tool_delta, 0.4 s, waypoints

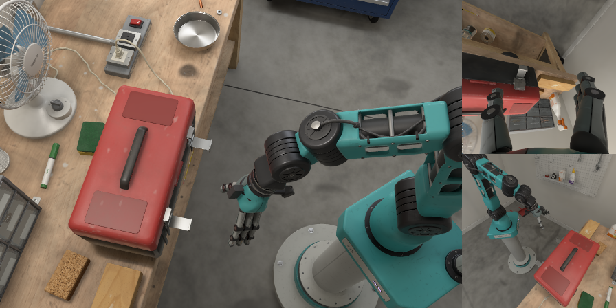R 32 909 280, -40 89 -20, 27 -10 -96, 106, tips 0 -64 122, 19 62 123, 0 62 123, -19 62 123. Camera 1152, 3 91 42, 100 -3 0

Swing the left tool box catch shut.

R496516559498472517500
